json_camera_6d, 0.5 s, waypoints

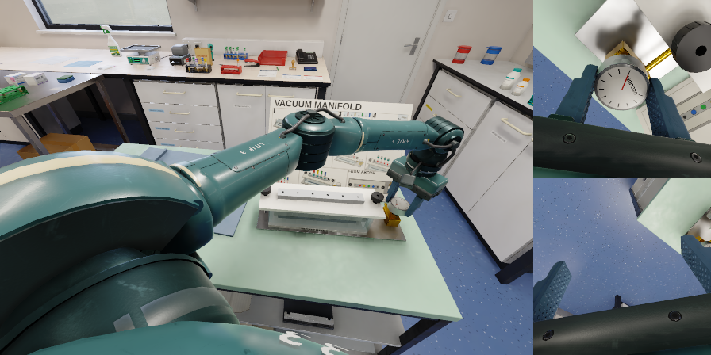R 356 10 101, 0 76 64, -68 -48 56, 110. L 356 72 588, 0 76 64, -49 -56 67, 49. Base. Head 47 40. Camera 515, 0 -77 -64
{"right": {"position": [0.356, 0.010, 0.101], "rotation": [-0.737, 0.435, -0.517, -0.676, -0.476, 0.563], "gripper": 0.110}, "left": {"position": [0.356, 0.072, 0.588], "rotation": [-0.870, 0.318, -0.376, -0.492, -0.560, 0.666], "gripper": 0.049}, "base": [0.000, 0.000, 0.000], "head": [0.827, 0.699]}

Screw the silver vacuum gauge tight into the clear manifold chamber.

{"right": {"position": [0.356, 0.010, 0.101], "rotation": [-0.737, 0.435, -0.517, -0.676, -0.476, 0.563], "gripper": 0.110}, "left": {"position": [0.356, 0.072, 0.588], "rotation": [-0.838, 0.353, -0.416, -0.546, -0.539, 0.641], "gripper": 0.059}, "base": [0.000, 0.000, 0.000], "head": [0.825, 0.699]}
